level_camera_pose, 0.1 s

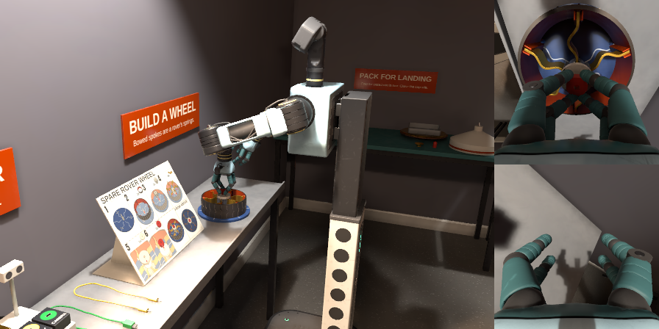R -39 596 2019, -59 74 32, -15 -49 86, 69, tips 19 -43 131, 19 43 131, -19 43 131, -19 -43 131. L -85 664 1734, -1 100 0, -95 -1 33, 8, tips 19 12 130, 19 -12 131, -19 -3 129, -19 8 129. Base. Camera 762, 1 30 95, 100 -2 0
R490649755441574532485451586069t500500500i500500500m500500500r500500500 L479666684499600500405499533008t500500500i500500500m500500500r500500500 B500500500

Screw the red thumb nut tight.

R490649755441574532485451586070i500499500 L479666683499600500441500580000t500493497i500513494m500509495r500490496
